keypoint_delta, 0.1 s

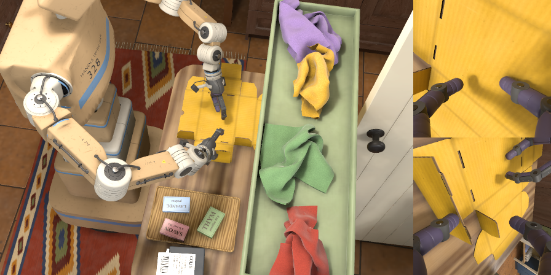R 50 1550 820, 34 71 62, 34 -70 63, 59, tips 0 -35 146, 0 41 146. L 67 1615 987, 18 87 -46, -30 49 82, 43, tips 0 29 145, 0 -30 147. Base. Camera 1646, 1 88 48, 100 -1 0

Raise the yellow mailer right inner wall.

R499514498503491519497475516t500495500i500500500 L499511501495507512505489486t500516503i500500500 B500500500
